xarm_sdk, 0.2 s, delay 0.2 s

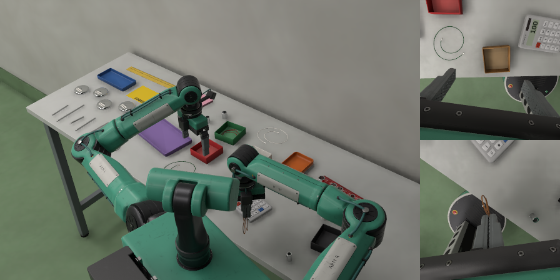R 365 225 140, 1 0 -100, 85 -52 0, 1. L 388 522 216, 0 0 -100, 0 -100 0, 110. Base. Camera -331 -735 1366, 41 67 -62, 82 -57 -8
right.set_servo_cartesian([364.9, 225.4, 140.2, 179.7, -0.4, 58.6])
right.set_gripper_position(6)
left.set_servo_cartesian([388.0, 522.0, 216.5, 180.0, 0.1, 0.0])
left.set_gripper_position(850)
base.move(0.0, 0.0, 0.0)

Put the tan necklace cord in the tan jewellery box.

right.set_servo_cartesian([365.5, 226.5, 139.8, 179.7, -0.3, 58.6])
right.set_gripper_position(0)
left.set_servo_cartesian([388.5, 523.2, 215.7, 180.0, 0.0, 0.0])
base.move(6.7, 95.0, -0.1)
